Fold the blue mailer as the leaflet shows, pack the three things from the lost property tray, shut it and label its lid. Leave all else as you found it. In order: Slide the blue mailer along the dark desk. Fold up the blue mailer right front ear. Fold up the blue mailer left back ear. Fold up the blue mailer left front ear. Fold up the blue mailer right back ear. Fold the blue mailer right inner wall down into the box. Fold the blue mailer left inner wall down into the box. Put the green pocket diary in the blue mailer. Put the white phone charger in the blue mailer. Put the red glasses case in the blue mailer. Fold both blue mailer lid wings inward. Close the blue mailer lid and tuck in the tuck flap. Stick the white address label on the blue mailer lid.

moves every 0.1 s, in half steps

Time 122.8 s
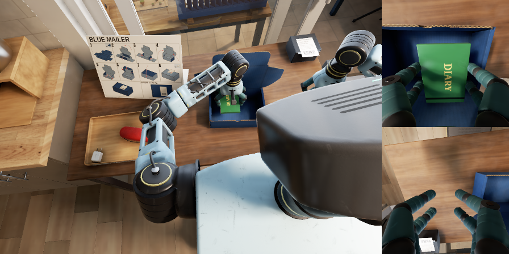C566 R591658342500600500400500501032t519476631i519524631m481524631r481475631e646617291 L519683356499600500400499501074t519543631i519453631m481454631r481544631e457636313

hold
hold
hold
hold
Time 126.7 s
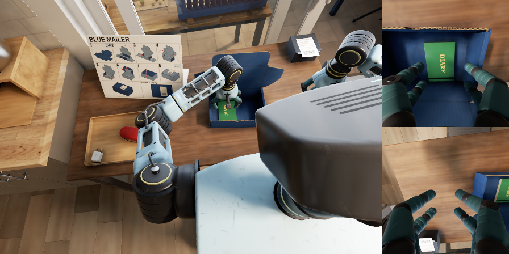C566 R591658342500600500400500501032t519476631i519524631m481524631r481475631e646617291 L514684355500600501400500501064t519538631i519458631m481459631r481541632e453638310

L348434448498504500500t500495500i500505500m500505500r500496500e364472450
L325462439498504501500t500497500i500504500m500505500r500496500
L322482436498506501500t500498500
L326494437t500494500i500510499m500510499r500490499
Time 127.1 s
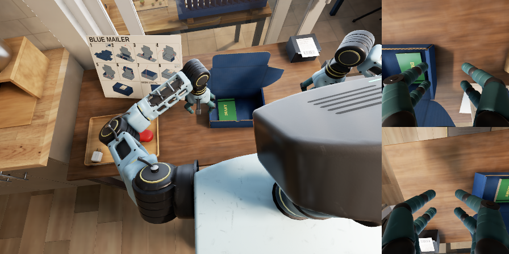C566 R590658342500600500400500501032t519476631i519524631m481524631r481475631e646617291 L485678345500600501400500504055t519535631i519463631m481465631r481536632e429633299

L328498437498504501500t500497500i500504500m500504500r500496500
L326500437498504501500t500492499i500511498m500511498r500489498
L320502436498506501500t500502500i500498500m500497500r500502500
L315506432
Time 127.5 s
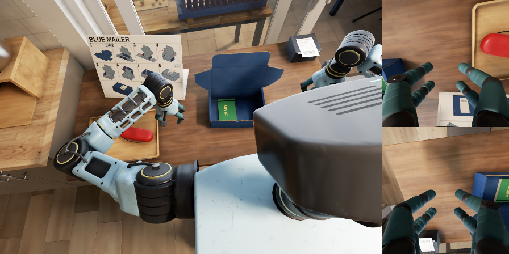C566 R590658342500600500400500501032t519476631i519524631m481524631r481475631e646617291 L456678335501600500400501507045t519531631i519470631m481471630r481530631e409621278

L311508431500506502500
L309508431
L309510431500504502500
L310510433500504502500e503394425
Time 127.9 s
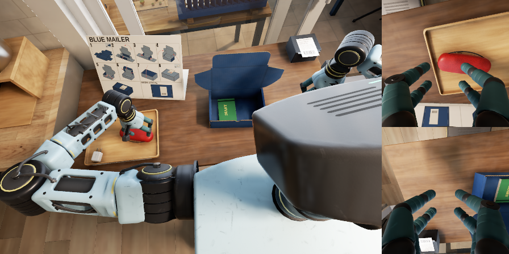C566 R590658341500600500400500501032t519476631i519524631m481524631r481475631e646617291 L423681324501600500400501509051t519534631i519466631m481467631r481533631e402598258

L312510434500504502500e509426445
L320512436500504502500
L328512437500504502500
L339512442500506502500
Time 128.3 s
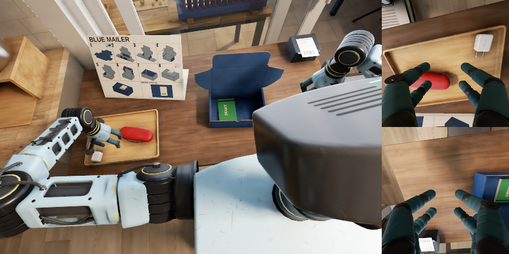C566 R590658342500600500400500501032t519476631i519524631m481524631r481475631e646617291 L393683313501600500401501512051t519534631i519466631m481467631r481533631e404587249

L352512447
L372512452
L393510459499504504500
L431506472
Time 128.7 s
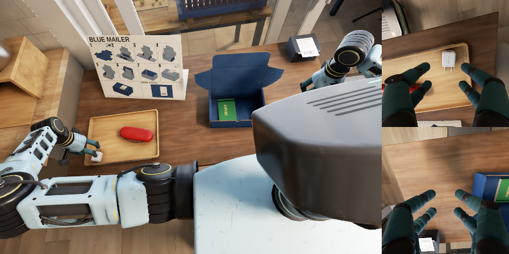C566 R590658342500600500400500501032t519476631i519524631m481524631r481475631e646617291 L370685305500600500401500514052t519534631i519466631m481467631r481533631e403588249

L466502486500502502500
hold
hold
hold
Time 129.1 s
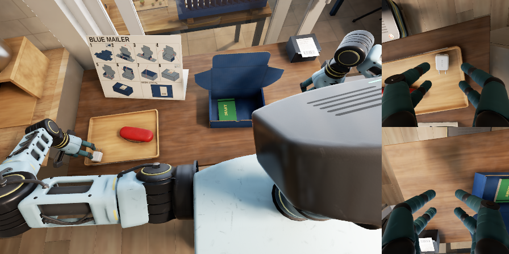C566 R590658342500600500400500501032t519476631i519524631m481524631r481475631e646617291 L368685304500600500401500514052t519534631i519466631m481467631r481533631e403590250

hold
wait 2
L506498499
hold
hold
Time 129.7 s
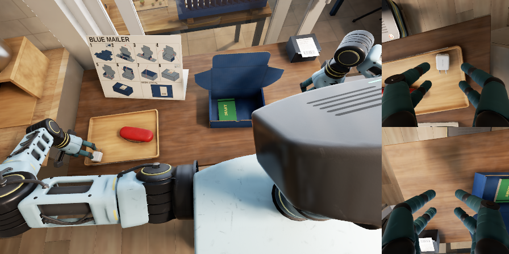C566 R590658342500600500400500501032t519476631i519524631m481524631r481475631e646617291 L368685305500600500401500514052t519534631i519466631m481467631r481533631e403589250

hold
hold
L507526497500480500500t500502500i500498500m500498500r500502500
L510552500500464500500
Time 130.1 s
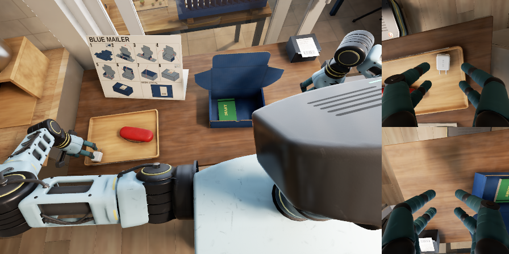C566 R590658342500600500400500501032t519476631i519524631m481524631r481475631e646617291 L369687305500600500400500509053t519535631i519466631m481466631r481534631e403590250

L512572501500464500500t500501500
L508574500
L505564497
L503550497
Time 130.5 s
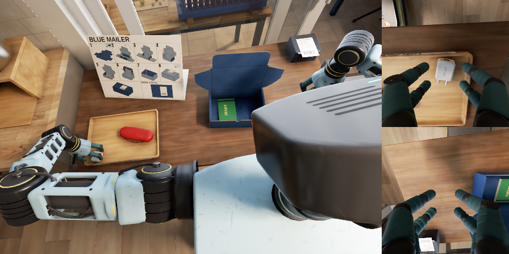C566 R590658342500600500400500501032t519476631i519524631m481524631r481475631e646617291 L370699305500600500400500496055t519535631i519465631m481465631r481535631e402596254

L502536499
L500524498
L502514499
hold
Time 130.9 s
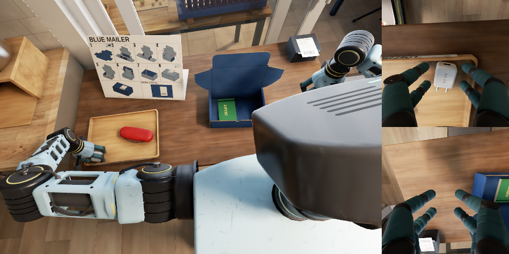C566 R590658342500600500400500501032t519476631i519524631m481524631r481475631e646617291 L370704305500600500400500496055t519535631i519465631m481465631r481535631e402599256

hold
hold
Lt500495500i500505500m500505500r500495500
hold
L500498498500498500500t500495500i500505500r500495500
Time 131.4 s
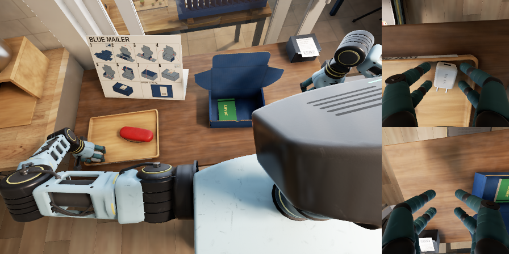C566 R590658342500600500400500501032t519476631i519524631m481524631r481475631e646617291 L370704305500600500400500496047t519531631i519468631m481468631r481532631e402600256

Lt500495500i500505500m500505500r500495500
Lt500495500i500505500m500505500r500495500
Lt500495500i500505500m500505500r500495500
Lt500495500i500505500m500505500r500495500
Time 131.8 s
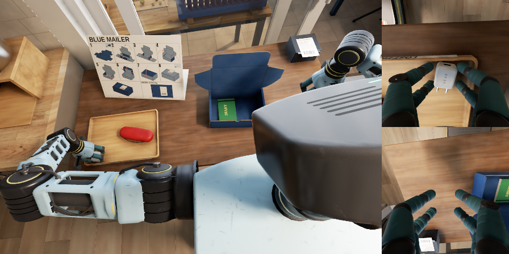C566 R590658342500600500400500501032t519476631i519524631m481524631r481475631e646617291 L370704305500600500400500495037t519526631i519473631m481473631r481527631e402600256

Lt500495500i500505500m500505500r500495500
Lt500499500i500505500m500499500r500495500
Lt500501500i500505500m500499500r500495500
L502498499i500500499r500495500
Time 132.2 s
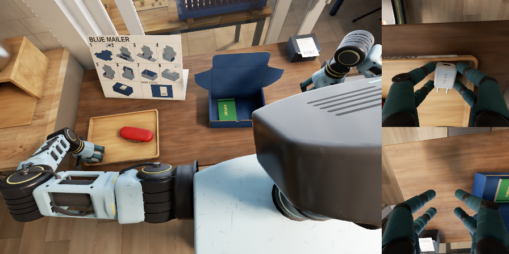C566 R590658342500600500400500501032t519476631i519524631m481524631r481475631e646617291 L370704305500600500400500495032t519525631i519477631m481473631r481522631e402600256

Lt500497499i500503499m500503499r500498499
Lt500492498i500509497m500510498r500491497
Lt500489497i500516496m500516496r500486495
Lt500489497i500518494m500518495r500483494
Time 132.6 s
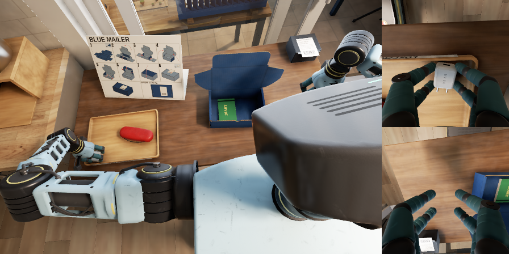C566 R590658342500600500400500501032t519476631i519524631m481524631r481475631e646617291 L370704305500600500400500495029t519523631i519478631m481475631r481520631e402600256

Lt500489497
hold
Li500516495
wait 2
L502450499
L504408499
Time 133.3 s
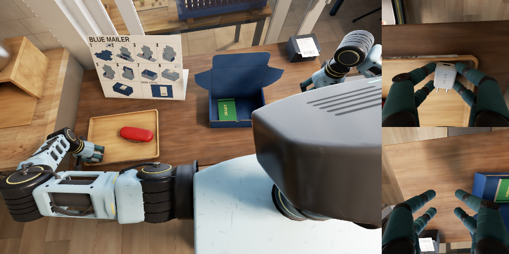C566 R590658342500600500400500501032t519476631i519524631m481524631r481475631e646617291 L370703305500600500400500495029t519523631i519478631m481475631r481520631e402599255

L518398502502496500500
L537422507500492500500
L564446515500484500500
L589458525500478500500
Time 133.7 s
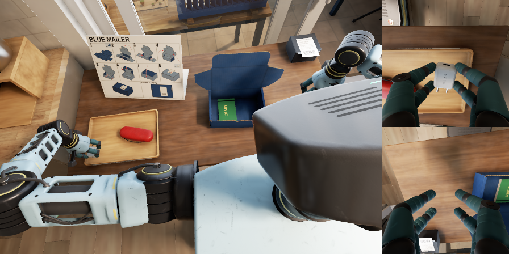C566 R590658341500600500400500501032t519476631i519524631m481524631r481475631e646617291 L375688306499600500400499491029t519523631i519478631m481475631r481520631e403589250

L618464531500470500500
L641468537500464498500
L663470542500460498500
L676474547500456498500
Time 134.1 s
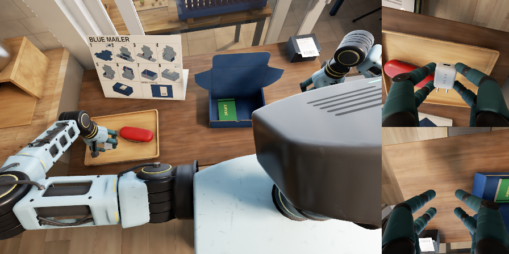C566 R590658342500600500400500501032t519476631i519524631m481524631r481475631e646617291 L397683313499600500404499472029t519523631i519478631m481475631r481520631e404585249

L690478550500452498500
L699482552500450498500
L703484555500450498500
L703486555502450499500
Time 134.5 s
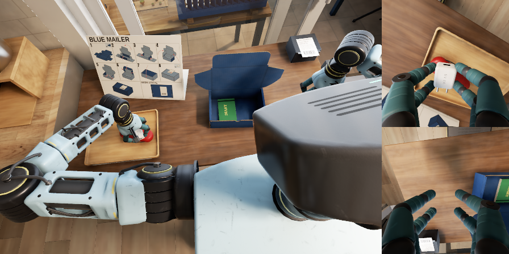C566 R590658342500600500400500501032t519476631i519524631m481524631r481475631e646617291 L429679321499600499416499446029t519523631i519478631m481475631r481520631e402596257

L699490554502450499500e526660611
L693492553502450499500
L683492551502454499500
L676494547502458499500
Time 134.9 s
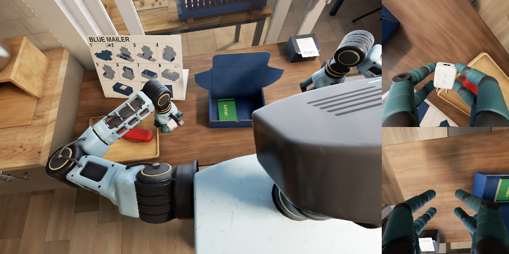C566 R590658342500600500400500501032t519476631i519524631m481524631r481475631e646617291 L462678331499600499435499424029t519523631i519478631m481475631r481520631e409622276

L667496543502460499500
L661498540502460499500
L659498539502460499500e622548602
L657500539500460498500e625522599
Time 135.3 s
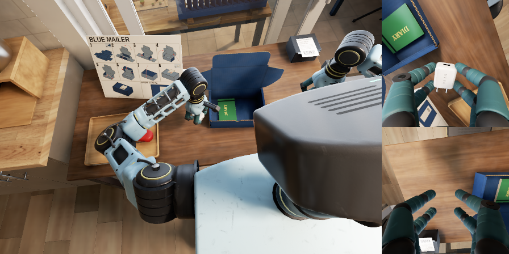C566 R591658342500600500400500501032t519476631i519524631m481524631r481475631e646617291 L490678339499600500455499411029t519523631i519478631m481475631r481520631e428637296

L659502541500460498500e631510588
L663504542502460499500
L669510543502458499500
L669516543502458499500
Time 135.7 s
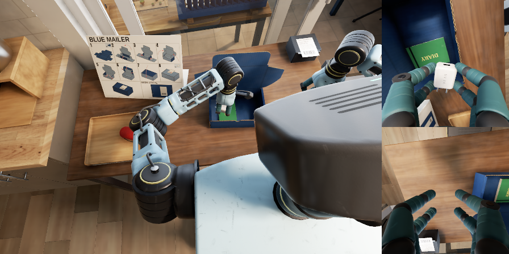C566 R591658342500600500400500501032t519476631i519524631m481524631r481475631e646617291 L517679346499600499477499403029t519523631i519478631m481475631r481520631e453638310

L655518540502460499500
L634516533502466499500
L586512520503478497500
L541506510
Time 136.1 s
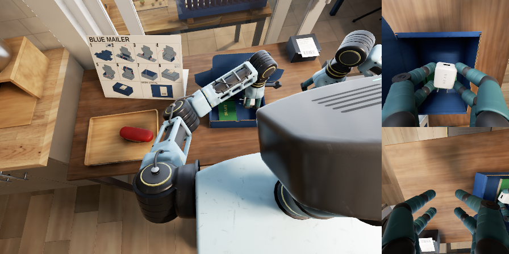C566 R591658342500600500400500501032t519476631i519524631m481524631r481475631e646617291 L541681353498600499498499400029t519523631i519478631m481475631r481520631e477636314

hold
Li500517494r500485495
hold
hold
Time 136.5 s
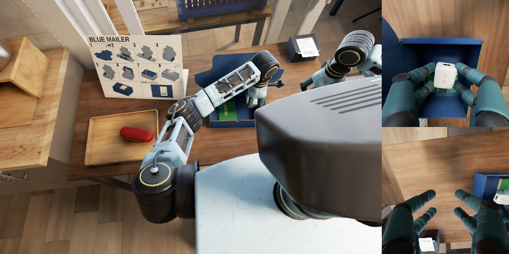C566 R591658342500600500400500501032t519476631i519524631m481524631r481475631e646617291 L543682353500600500499500400029t519523631i519478631m481475631r481520631e478636314

hold
hold
L494500499
hold
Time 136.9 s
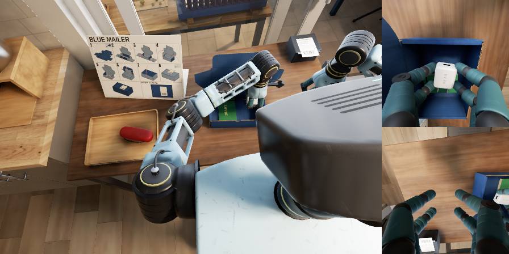C566 R591658342500600500400500501032t519476631i519524631m481524631r481475631e646617291 L543682353500600500499500400029t519523631i519478631m481475631r481520631e478636314

hold
hold
hold
L499526498
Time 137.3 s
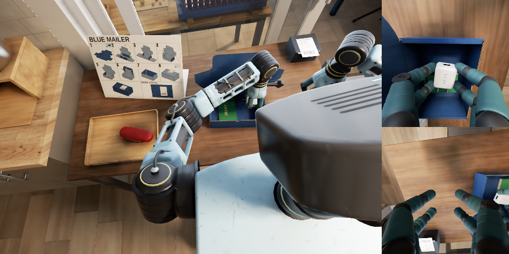C566 R591658342500600500400500501032t519476631i519524631m481524631r481475631e646617291 L542682353500600500499500400029t519523631i519478631m481475631r481520631e477636314

L499554496
L499580494
L499588494
L499582494
